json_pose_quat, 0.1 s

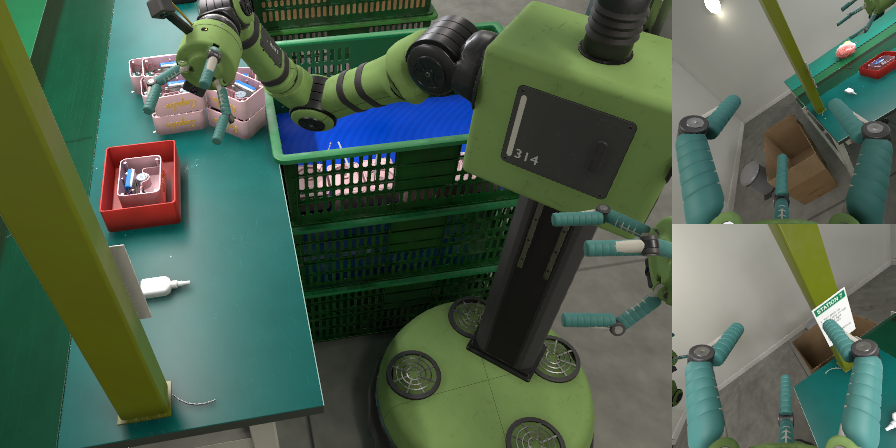R 417 -401 399, 87 49 -9, 49 -87 0, 95. L 410 82 425, 53 -84 -7, -85 -53 -4, 102. Camera 829 108 867, -56 -39 -73, -56 83 0
{"right": {"position": [0.417, -0.401, 0.399], "rotation": [0.169, -0.714, -0.189, -0.653], "gripper": 0.095}, "left": {"position": [0.410, 0.082, 0.425], "rotation": [0.317, 0.632, -0.368, 0.604], "gripper": 0.102}}

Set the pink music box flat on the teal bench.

{"right": {"position": [0.403, -0.429, 0.377], "rotation": [0.131, -0.746, -0.188, -0.625], "gripper": 0.087}, "left": {"position": [0.410, 0.081, 0.425]}}
